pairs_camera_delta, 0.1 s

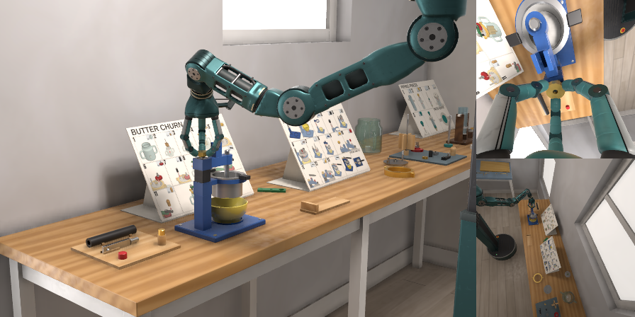R -97 -21 1676, -1 98 21, 6 21 -98, 26, tips 0 -22 151, 18 10 151, -18 10 151. Base. Camera 567, 0 -98 -21

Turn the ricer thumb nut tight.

position x=+0 y=-1 z=+0 rotation rx=+0.0 ry=+14.8 rz=+2.7 grip=-14 thumb thumb_x=+0 thumb_y=+2 thumb_z=+0 index index_x=-4 index_y=-2 index_z=-1 middle middle_x=+3 middle_y=-2 middle_z=-1 | base forward=+0 left=+0 turn_left=+0.0
